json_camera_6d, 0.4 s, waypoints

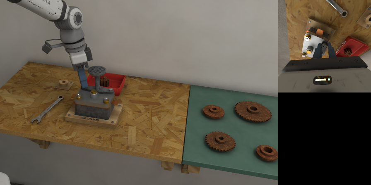R -187 -35 1127, 12 86 50, -30 -45 84, 20. Camera 685, 6 -84 -53
{"arm": {"position": [-0.187, -0.035, 1.127], "rotation": [-0.947, 0.254, -0.199, -0.297, -0.450, 0.842], "gripper": 0.020}}

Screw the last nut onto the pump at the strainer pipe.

{"arm": {"position": [-0.187, -0.035, 1.127], "rotation": [-0.902, 0.309, -0.303, -0.413, -0.411, 0.813], "gripper": 0.010}}
